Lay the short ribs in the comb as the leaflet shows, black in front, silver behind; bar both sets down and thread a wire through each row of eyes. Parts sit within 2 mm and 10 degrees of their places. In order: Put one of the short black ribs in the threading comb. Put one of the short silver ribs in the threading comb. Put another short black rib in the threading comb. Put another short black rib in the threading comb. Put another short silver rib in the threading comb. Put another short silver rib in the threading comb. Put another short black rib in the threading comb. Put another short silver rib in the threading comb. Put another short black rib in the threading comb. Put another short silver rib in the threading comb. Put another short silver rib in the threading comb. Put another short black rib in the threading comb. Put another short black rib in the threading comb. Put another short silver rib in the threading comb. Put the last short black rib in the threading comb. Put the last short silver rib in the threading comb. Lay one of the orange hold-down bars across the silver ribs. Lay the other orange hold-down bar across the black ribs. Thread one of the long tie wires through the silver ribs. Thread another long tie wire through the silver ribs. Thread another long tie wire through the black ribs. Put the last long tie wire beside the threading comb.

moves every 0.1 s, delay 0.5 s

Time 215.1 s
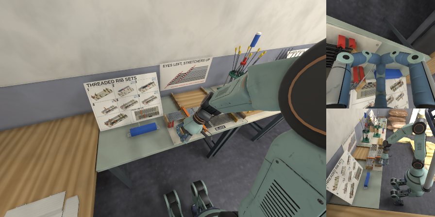C545 R524631325459591493414459469000t500493633i507504633m493504633e545512267 E482545

R500500501501496500500
R498500506498497499500
R497500511494499498500
R497501511494499498500
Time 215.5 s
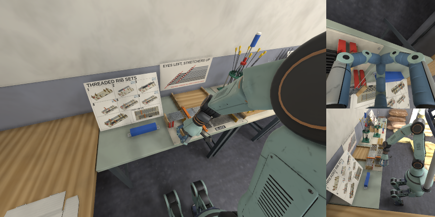C545 R524633325460591493414460469000t500493633i507504633m493504633e545513269 E482545

R497501510496500499500
R496500509498500499500
R497500510499500500500
R497500510
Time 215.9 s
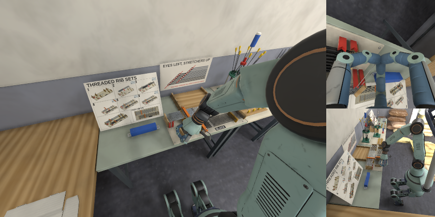C545 R524633326461592490415460467000t500493633i507504633m493504633e545514271 E482545

R497500510
R496500510
R496500510
R498500506
